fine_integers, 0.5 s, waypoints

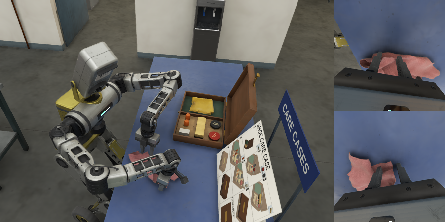R 483 -123 14, -15 0 -99, 5 -100 0, 40. L 337 -5 36, 1 -10 -99, 100 0 1, 41. Base. Camera 744 -717 1037, -30 69 -66, 91 42 3
48328,-12324,1429,-31313,-763,2347,4008,33659,-491,3558,21673,21655,-1003,4089,0,0,0

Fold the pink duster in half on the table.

48306,-12357,1233,-31317,-761,2346,7,33750,-522,3566,21674,21663,-1009,89,2,2,-4
